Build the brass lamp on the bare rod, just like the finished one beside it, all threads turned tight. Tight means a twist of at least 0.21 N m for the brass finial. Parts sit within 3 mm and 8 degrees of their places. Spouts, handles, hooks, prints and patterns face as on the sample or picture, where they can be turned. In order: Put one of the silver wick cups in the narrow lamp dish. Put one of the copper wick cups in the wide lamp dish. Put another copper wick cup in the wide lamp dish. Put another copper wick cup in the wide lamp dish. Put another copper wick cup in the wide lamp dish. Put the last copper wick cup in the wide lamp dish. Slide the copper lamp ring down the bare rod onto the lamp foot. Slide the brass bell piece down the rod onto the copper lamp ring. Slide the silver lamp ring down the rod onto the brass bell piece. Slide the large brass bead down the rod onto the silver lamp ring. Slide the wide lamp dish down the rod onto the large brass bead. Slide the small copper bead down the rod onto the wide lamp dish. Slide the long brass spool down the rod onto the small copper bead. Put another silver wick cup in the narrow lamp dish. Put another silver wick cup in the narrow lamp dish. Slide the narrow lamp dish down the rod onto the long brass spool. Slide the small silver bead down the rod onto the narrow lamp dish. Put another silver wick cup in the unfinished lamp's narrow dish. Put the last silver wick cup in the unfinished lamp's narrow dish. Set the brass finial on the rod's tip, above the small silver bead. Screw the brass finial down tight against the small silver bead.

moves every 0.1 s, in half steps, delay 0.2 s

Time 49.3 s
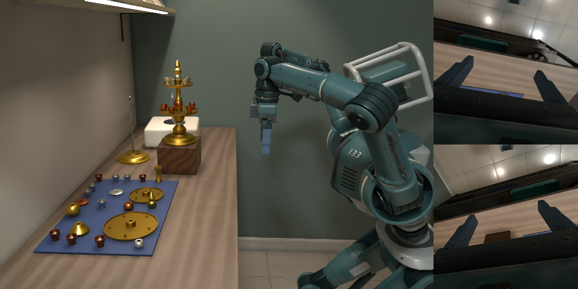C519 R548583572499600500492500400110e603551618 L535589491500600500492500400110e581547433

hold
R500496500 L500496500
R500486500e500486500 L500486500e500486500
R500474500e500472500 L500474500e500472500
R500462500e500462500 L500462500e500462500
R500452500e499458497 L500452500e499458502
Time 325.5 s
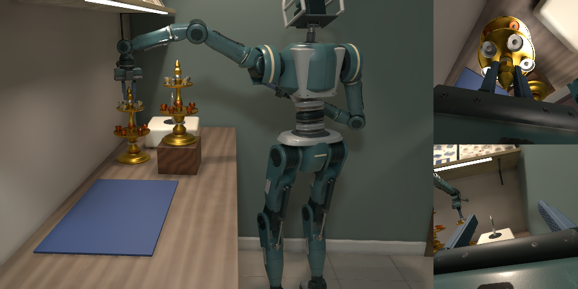C519 R560574720409463517518500598110e679621698 L407583634500600500595500532027e480513633

L502500501500534500500
hold
hold
L502500501501502498517
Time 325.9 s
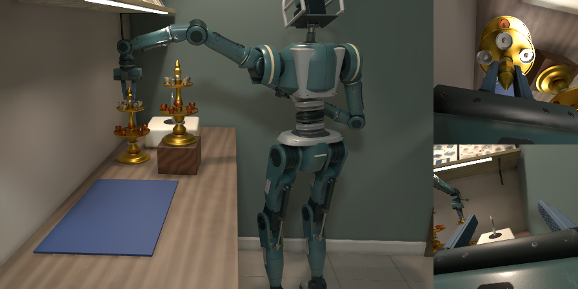C519 R560574720409463517518500598110e679621698 L407583634500600499600500495027e480513630

hold
L500500500500502500500
hold
L500498500
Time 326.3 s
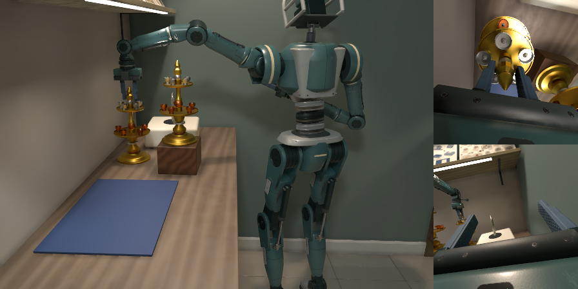C519 R560574720409463517518500598110e679621698 L407583634501600500600499494042e480514630

L501488503
L501478507500500500516
L504476532
L508482559
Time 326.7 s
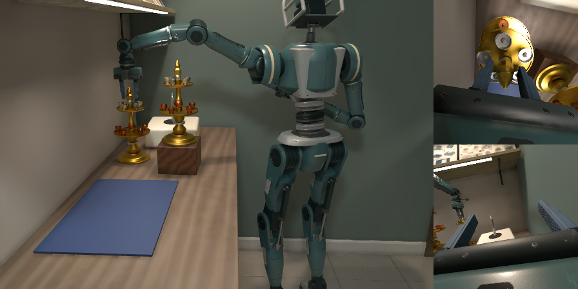C519 R560574720409463517518500598110e679621698 L407581635501600500600499494044e480513630

L513490579
L516498588e504480543
L514502592e503484546
L514504592e503490546
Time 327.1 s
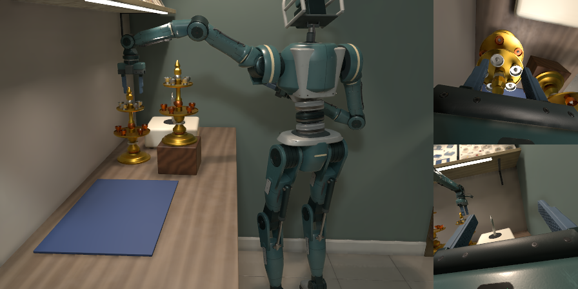C519 R560574720409463517518500598110e679621698 L409578648500600499600500494060e482509635

L515504586e502494544
L514504577e501498539
L509500558e501498530
L505500536
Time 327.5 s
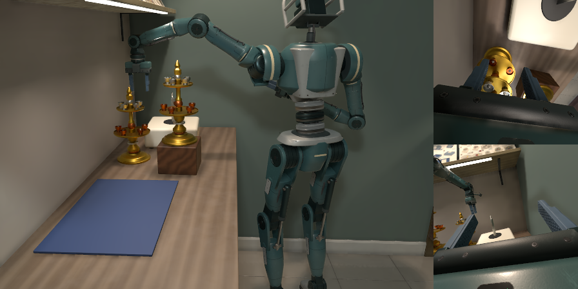C519 R560574720409463517518500598110e679621698 L413579669501600499600499494060e482507647

L502500516
L500500504
L500500500
hold
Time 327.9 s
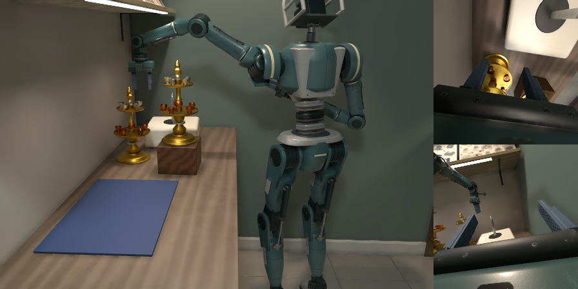C519 R560574720409463517518500598110e679621698 L413579674501600499600499494060e482507650

hold
hold
hold
hold
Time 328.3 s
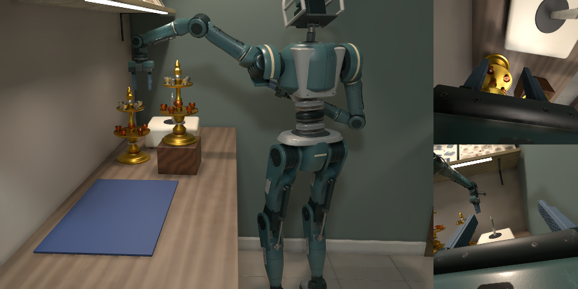C519 R560574720409463517518500598110e679621698 L413579674501600500600499494060e482507650

hold
hold
hold
hold
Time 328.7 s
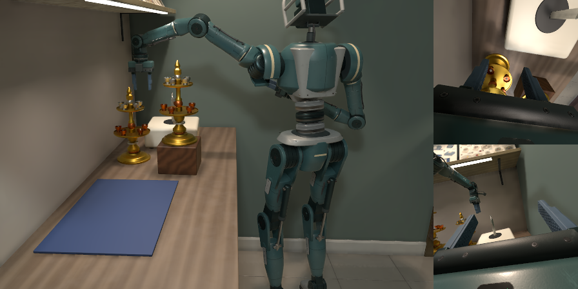C519 R560574720409463517518500598110e679621698 L413579674501600500600499494060e482507650

done
